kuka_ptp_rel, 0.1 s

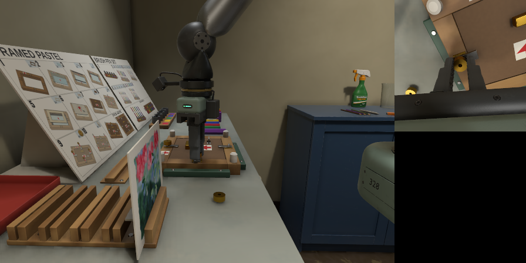R joints 71 42 51 124 -54 41 -145, 404 -199 47, -1 0 -100, -29 -96 0, 18. Torso joints 513. Base. Camera 392 326 219, 2 -97 -23, -100 -2 0

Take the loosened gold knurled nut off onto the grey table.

PTP_REL {A1 0.09, A2 -0.11, A3 0.17, A4 0.01, A5 0.03, A6 0.23, A7 -0.72}
GRIP(0.4)
